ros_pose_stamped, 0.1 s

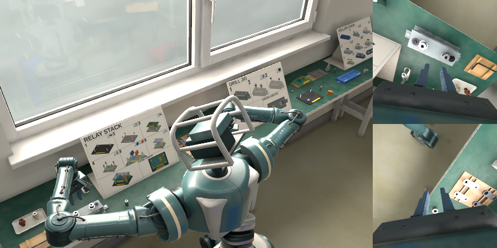R 301 -319 130, 1 0 -100, 72 69 1, 28. L 458 381 104, 7 2 -100, -19 98 1, 28. Base. Camera -565 603 1229, 62 -49 -61, -62 -78 0
right_pose: {position: {x: 0.3010, y: -0.3186, z: 0.1298}, orientation: {x: 0.391, y: 0.920, z: 0.002, w: 0.002}}
right_gripper: {position: 0.0277}
left_pose: {position: {x: 0.4576, y: 0.3807, z: 0.1041}, orientation: {x: -0.096, y: 0.995, z: 0.008, w: 0.034}}
left_gripper: {position: 0.0283}
base: {forward: 0.0000, left: 0.0000, turn_left: 0.000}

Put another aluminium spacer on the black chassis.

right_pose: {position: {x: 0.3012, y: -0.3187, z: 0.1301}, orientation: {x: 0.391, y: 0.920, z: 0.002, w: 0.002}}
left_pose: {position: {x: 0.5090, y: 0.3995, z: 0.0971}, orientation: {x: -0.092, y: 0.994, z: 0.008, w: 0.053}}
base: {forward: 0.0000, left: -0.0001, turn_left: 0.000}
